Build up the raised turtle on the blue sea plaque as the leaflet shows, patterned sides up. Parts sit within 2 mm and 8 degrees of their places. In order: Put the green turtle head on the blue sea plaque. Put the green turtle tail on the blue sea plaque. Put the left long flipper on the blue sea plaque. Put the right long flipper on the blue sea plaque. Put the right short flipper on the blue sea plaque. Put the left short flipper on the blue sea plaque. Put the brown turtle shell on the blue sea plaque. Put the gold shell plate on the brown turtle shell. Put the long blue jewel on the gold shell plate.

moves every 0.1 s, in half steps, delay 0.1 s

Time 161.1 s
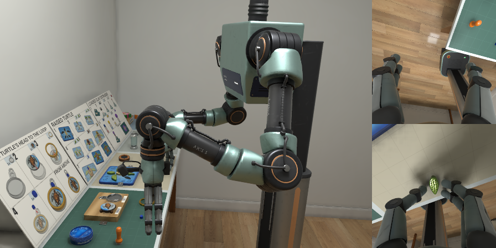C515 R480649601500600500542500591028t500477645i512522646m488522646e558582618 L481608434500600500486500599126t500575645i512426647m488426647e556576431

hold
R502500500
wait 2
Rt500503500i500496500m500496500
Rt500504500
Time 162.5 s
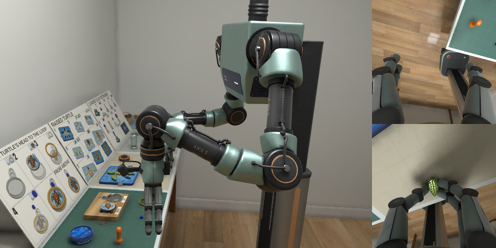C515 R480650601500600500542500591016t500481645i512516647m488513647e558582617 L481608434500600500486500599126t500575645i512426647m488426647e556576432

R502498500m500499499
R502488500t500505499i500496499
R500472500500496500500t500505499i500495499m500497499
R494450501500482500500t500506498i500494498m500496499
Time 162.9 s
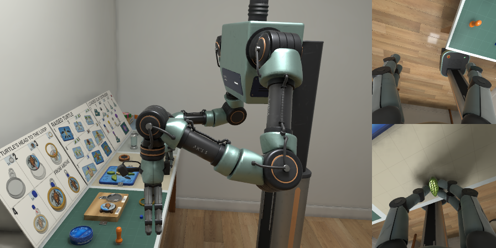C515 R480649601500600500542500591014t500484645i512515647m488514646e558582617 L481608434500600500486500599126t500575645i512426647m488426647e556576432

R478434499500466500500
R440438495500446500500
R402456490500432498500t500507498i500493498m500495499
R382480486500428498500t500507497m500495498
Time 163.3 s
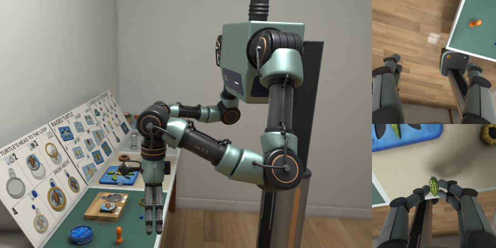C515 R471636600499600500512500599013t500484645i512515647m488514646e551582619 L482608434500600500486500599126t500575645i512426647m488426647e556576432

R376498484500426500500t500508497i500492497m500494498
R396520487500432500500
R420534490500440502500
R456538496500456502500
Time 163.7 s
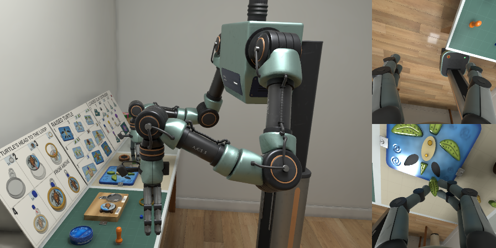C515 R446638597501600500461500592013t500484645i512515646m488513646e527584608 L481608434500600500486500599126t500575645i512426647m488426647e556576431

R484534500502470502500
R500524502502484502500
R502510500
hold
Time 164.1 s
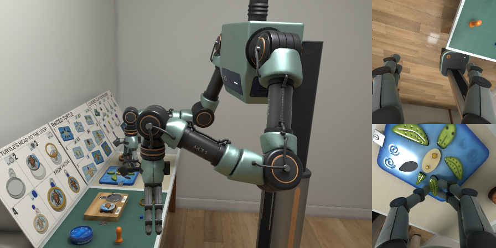C515 R442645597500600500444500583013t500484645i512515646m488513646e521583604 L481608434500600500486500599126t500575645i512426647m488426647e556576431

R502500500
hold
hold
R502502500
R502504500498504500500
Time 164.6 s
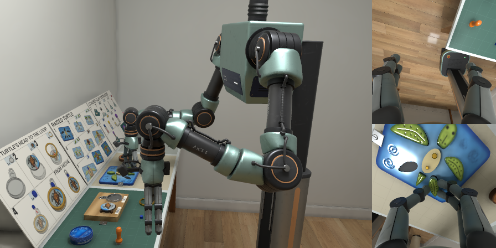C515 R442645597500600500444499583013t500484645i512515646m488513646e521583604 L481608434500600500486500599126t500575645i512426647m488426647e556576431

R502506500
R500506502
R500506500
R502506500
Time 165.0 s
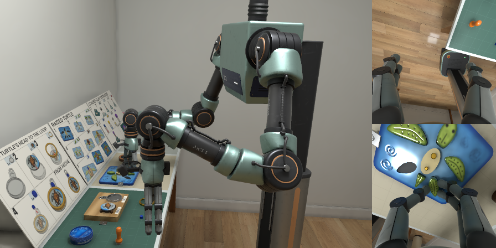C515 R442647597500600500446500584013t500484645i512515646m488513646e521583604 L481608434500600500486500599126t500575645i512426647m488426647e556576431

R502504500
R502504500
hold
R502500500
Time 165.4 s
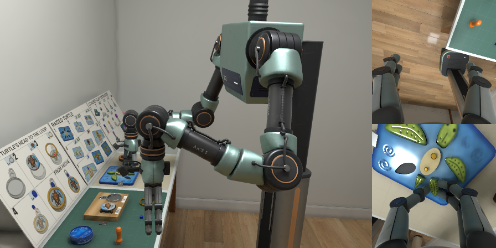C515 R442648597500600500446500584013t500484645i512515646m488513646e521583604 L481608434500600500486500599126t500575645i512426647m488426647e556576431

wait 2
Rt500504499i500496499m500497499
Rt500500501i500499500m500499500
Rt500498500i500501500m500502500
Rt500497500i500503500m500503500
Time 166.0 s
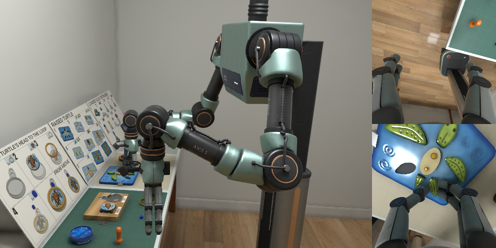C515 R442648597500600500446500584014t500483646i512516647m488514647e521583604 L481608434500600500486500599126t500575645i512426647m488426647e556576431

Rt500496500i500504500m500504500
Rt500497500m500503500
Rt500497500i500503500
Ri500503500
